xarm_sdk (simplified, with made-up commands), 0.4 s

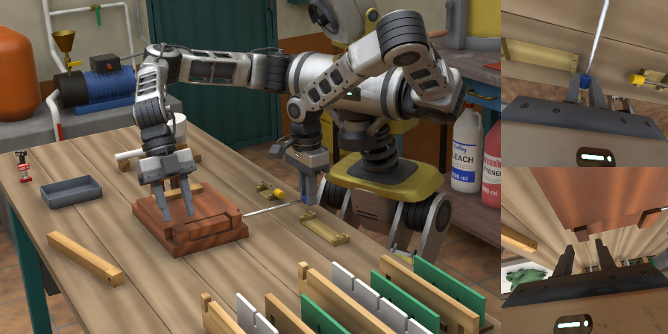R 551 -90 929, 18 44 -88, -92 39 1, 40. L 271 25 883, 0 0 -100, -39 -92 0, 17. Base. Camera 1478 932 1572, -69 -62 -37, -64 76 -6
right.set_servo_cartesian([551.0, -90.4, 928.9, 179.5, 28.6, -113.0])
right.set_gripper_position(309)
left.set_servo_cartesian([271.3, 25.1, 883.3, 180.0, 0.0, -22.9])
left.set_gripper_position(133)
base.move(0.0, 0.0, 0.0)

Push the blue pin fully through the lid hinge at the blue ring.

right.set_servo_cartesian([551.3, -90.3, 918.1, 180.3, 28.9, -112.5])
left.set_servo_cartesian([277.0, 24.2, 883.3, 180.0, -0.1, -22.9])
left.set_gripper_position(0)
base.move(-0.1, 0.1, 0.0)
